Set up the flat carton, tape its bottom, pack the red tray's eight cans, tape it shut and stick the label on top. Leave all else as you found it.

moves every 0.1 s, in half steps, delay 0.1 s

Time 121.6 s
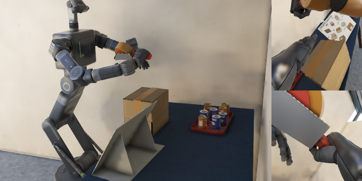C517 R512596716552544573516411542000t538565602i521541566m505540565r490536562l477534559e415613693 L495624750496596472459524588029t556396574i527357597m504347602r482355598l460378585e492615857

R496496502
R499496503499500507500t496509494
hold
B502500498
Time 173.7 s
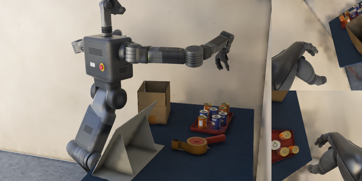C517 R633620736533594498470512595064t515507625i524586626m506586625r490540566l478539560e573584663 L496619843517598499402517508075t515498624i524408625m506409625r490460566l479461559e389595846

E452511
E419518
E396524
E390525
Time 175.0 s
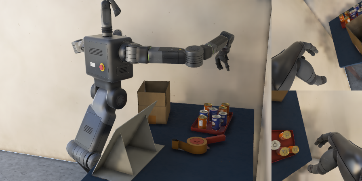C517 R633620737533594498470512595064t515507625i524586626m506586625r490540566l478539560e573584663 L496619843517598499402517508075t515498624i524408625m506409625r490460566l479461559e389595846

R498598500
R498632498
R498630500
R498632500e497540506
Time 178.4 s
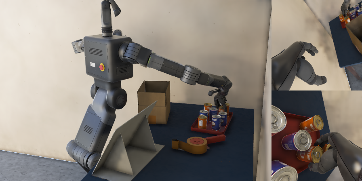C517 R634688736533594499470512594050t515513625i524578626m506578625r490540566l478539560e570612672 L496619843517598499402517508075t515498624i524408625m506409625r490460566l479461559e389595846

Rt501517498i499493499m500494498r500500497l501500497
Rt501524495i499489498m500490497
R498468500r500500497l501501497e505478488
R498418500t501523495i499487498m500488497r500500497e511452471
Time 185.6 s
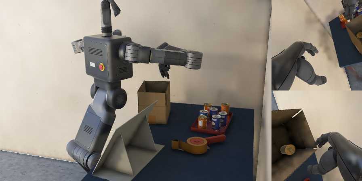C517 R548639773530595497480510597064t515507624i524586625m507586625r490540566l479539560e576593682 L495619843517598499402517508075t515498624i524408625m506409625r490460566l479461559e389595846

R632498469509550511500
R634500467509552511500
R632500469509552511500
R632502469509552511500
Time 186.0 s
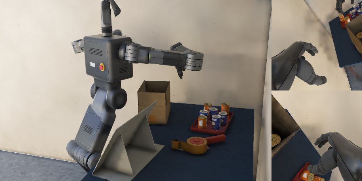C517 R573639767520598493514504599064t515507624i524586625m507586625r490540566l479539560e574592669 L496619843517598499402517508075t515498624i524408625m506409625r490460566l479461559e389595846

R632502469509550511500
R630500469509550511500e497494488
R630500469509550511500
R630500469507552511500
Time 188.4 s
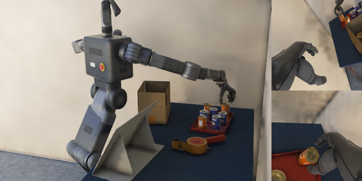C517 R643682751493600503588504546064t515507624i524586625m507586625r490540566l479539560e572610684 L496619843517598499402517508075t515498624i524408625m506409625r490460566l479461559e389595846

hold
hold
hold
hold
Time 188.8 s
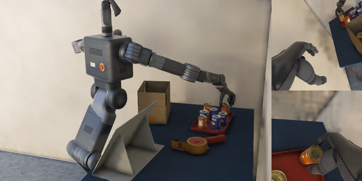C517 R643687751494600503588504547064t515507624i524586625m507586625r490540566l479539560e572612685 L496619843517598499402517508075t515498624i524408625m506409625r490460566l479461559e389595846

hold
hold
R498498500
hold
R498498500
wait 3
Rt500505500i500495500m500495500
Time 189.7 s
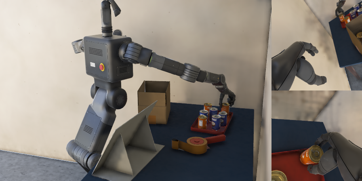C517 R643687751494600503588504546064t515507624i524586625m507586625r490540566l479539560e571612685 L496619843517598499402517508075t515498624i524408625m506409625r490460566l479461559e389595846

hold
Rt500505500i500495500m500495500
Rt500504500i500495500m500495500
Rt500504500i500495500m500495500
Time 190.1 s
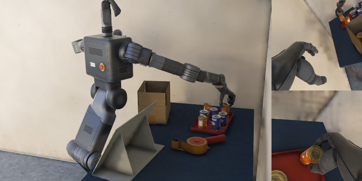C517 R643687751494600503588504546054t515512624i524580625m506581625r490540566l479539560e572612685 L496619843517598499402517508075t515498624i524408625m506409625r490460566l479461559e389595846

Rt500504500i500495500m500495500
Rt500499500i500501500m500495500
Rt501508499i500497500m500497499l500500499
Rt501517498i499493499m500494498r500500497l501500497
Rt502525495i499489498m500491497
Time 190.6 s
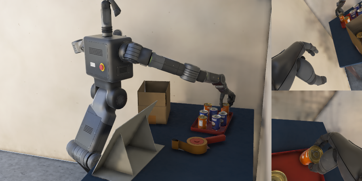C517 R643687751494600503588504546049t515513624i524578625m506576626r490540566l478539560e572612685 L496619843517598499402517508075t515498624i524408625m506409625r490460566l479461559e389595846

R498468500t501523496i499489498m499490497r500500497l501501497
R498418500t501524495i499487498m499488497r500500497l501501497
R502370500e516440459
R500352498m500488497r500500497l500500498e516434463
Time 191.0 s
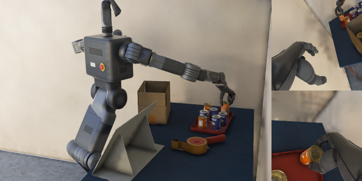C517 R643681751494600503588504546046t515516624i524577625m506576625r490540562l479540556e572609683 L496619843517599499402517508075t515498624i524408625m506409625r490460566l479461559e389595846

R498354498500494500500e511440471
R498354500500486500500t502524495r500501497l500500498e508444479
R496360500500482502500e507450487
R492364501500480502500e507450493
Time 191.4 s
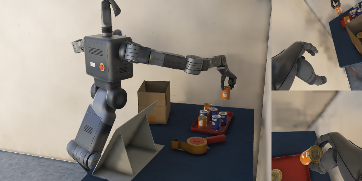C517 R643653751495600502587503550046t515516624i524577625m506576625r490540559l479540553e575597676 L496619843517598499402517508075t515498624i524408625m506409625r490460566l479461559e389595846

R478380504500480500500r500501499l500501499e505456490
R457396510502480500500e502464484
R430428513500480500500e497480474
R406454519500480500500r499501499l500501499e493488465
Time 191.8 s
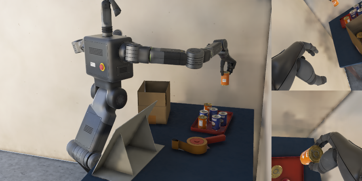C517 R639630752494600502579503561046t515516624i524577625m506576625r490541557l478541552e575589673 L496619843517598499402517508075t515498624i524408625m506409625r490460566l479461559e389595846

R385476523500482500500e493492465
R373488528500482502500
R365496529500482502500
R363500529500484502500
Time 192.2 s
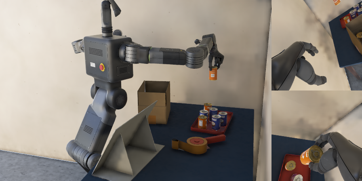C517 R618624756494600501570503571046t515516624i524577625m506576625r490542556l478542551e574587666 L496619843517598499402517508075t515498624i524408625m506409625r490460566l479461559e389595846

R363502529500484502500
R365500529500482502500
R362498531500482502500e505498515
R360498531502482500500e506498523
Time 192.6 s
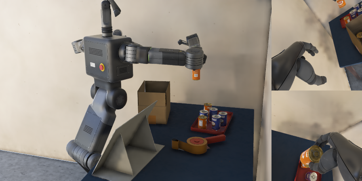C517 R591624762494600500562504579046t515516624i524577625m506576625r490542556l478542551e573588665 L496619843517598499402517508075t515498624i524408625m506409625r490460566l479461559e389595846

R363498529500482500500e509498535
R365500529500482502500e511502549
R367502529500482502500e512504561
R365500529500482500500e513504574
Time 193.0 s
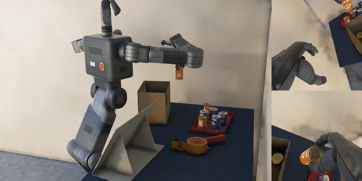C517 R564625768494600499552504585046t515516624i524577625m506576625r490542556l478542551e575588671 L496619843517599499402517508075t515498624i524408625m506409625r490460566l479461559e389594846

R365496529500482500500e509502589
R365498527500482502500e504502599
R369502527500482502500e497502608
R375508526500484500500e489506615
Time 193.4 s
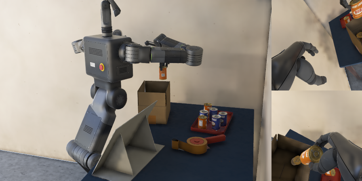C517 R537625774494600499541504591046t515516624i524577625m506576625r490542556l478542551e577588688 L496619843517598499402517508075t515498624i524408625m506409625r490460566l479461559e389595846

R400534520500488500500e485520595
R441572510500492502500
R474610501500496502500
R492626497
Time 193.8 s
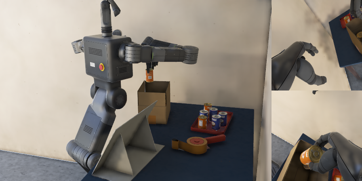C517 R517632779494600498533504594046t515516624i524577625m506576625r490542556l478542551e574593706 L495619844517598499402517508075t515498624i524408625m506409625r490460566l479461559e389595846

R492630503e480580494
R485620515e477572506
R482610518e475566510
R489600511e478558498
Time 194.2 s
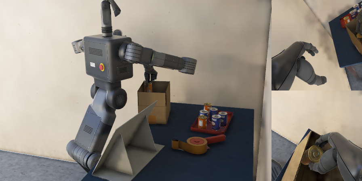C517 R515658780494600498532504595046t515516624i524577625m506576625r490542556l478542551e571608706 L496619843517598499402517508075t515498624i524408625m506409625r490460566l479461559e389595846

R498590500e481548488
R502584496e483542484
R503574494e483536488
R500558496e487528493
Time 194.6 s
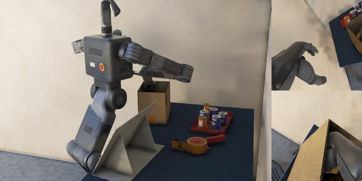C517 R514677781494600498532504595046t515516624i524577625m506576625r490542556l478542551e567619704 L496619843517598499402517508075t515498624i524408625m506409625r490460566l479461559e389595846

R500536498
R500516498
hold
R500496498
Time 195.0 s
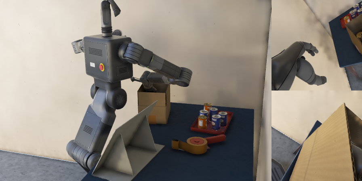C517 R514686781494600498532504595046t515516624i524577625m506576625r490542556l478542551e565623703 L496619843517598499402517508075t515498624i524408625m506409625r490460566l479461559e389595846

hold
R500498498t502518497i498490499m500491498r500501500
R500498498t501506500i499497500m500497500
Rt500499500i500501500m500501500r500499500
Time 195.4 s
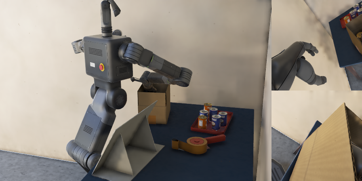C517 R514686781494600498532504595046t515516624i524577626m506576625r490542556l478542551e565623703 L496619843517598499402517508075t515498624i524408625m506409625r490460566l479461559e389595846

Rt500499500i501501500m500501500r500499500
Rt500499500i501502500m500502500
Rt500498500i500502500m500502500
Rt500495500i500505500m500506500r500500501l500499501
Rt500494500i500507500m500508500r500498503
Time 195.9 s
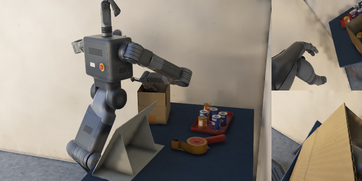C517 R514686781494600498532504595052t515512625i524579626m506578626r490542556l478542551e565623703 L496619843517598499402517508075t515498624i524408625m506409625r490460566l479461559e389595846

Rt500496500r500499506l501498505
Rl501499504
R500490498m500503499r500500503
R502448500r500500502l501499503
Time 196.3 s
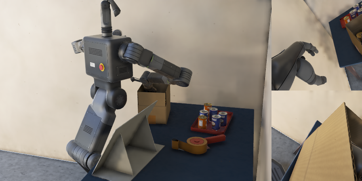C517 R514686781494600498532504595063t515507625i524586626m506585626r490540562l479539555e565623703 L496619843517598499402517508075t515498624i524408625m506409625r490460566l479461559e389595846

R502400500m501502499r500500502e521454512
R504370496r500500502e528432517
R505366492r500500502l500500502e528426517
R505366492r500500502e525426516
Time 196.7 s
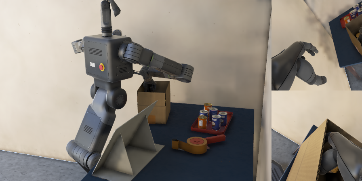C517 R514670781494600498532503595065t515507625i524586626m507587625r490540564l479538558e568616705 L495619843517598499402517508075t515498624i524408625m506409625r490460566l479461559e389595846

R507368491m500499501e521426514
R518380484498496500500e523426494
R535402471498492500500e524430462
R565432454496484502500
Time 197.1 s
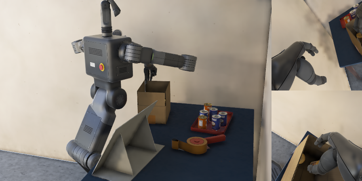C517 R516645780494600498531504595065t515507625i524586626m507587625r490540566l479539559e573601706 L496619843517598499402517508075t515498624i524408625m506409625r490460566l479461559e389595846

R588458438494478503500
R606476428491474505500
R608482424492474503500
R608482426492472503500
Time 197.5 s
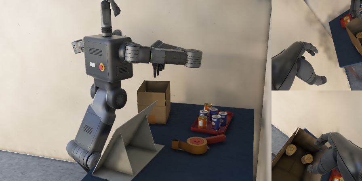C517 R531635769493599493518508598064t515507625i524586626m507586626r490540566l479539559e576592684 L496619843517598499402517508075t515498624i524408625m506409625r490460566l479461559e389595846

R604482428492472503500
R608482426492472503500
R606482426492472503500
R608484426492472503500
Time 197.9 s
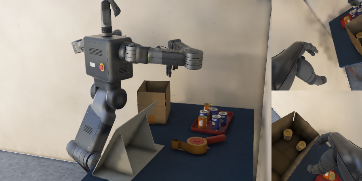C517 R552632754492599487500513599064t515507625i524586626m507586626r490540566l479539559e572588660 L496619843517598499402517508075t515498624i524408625m506409625r490460566l479461559e389595846

R608484426492472503500
R608484426492472503500e488490475
R606482426492472501500e495490489
R606480428492470501500e502490502
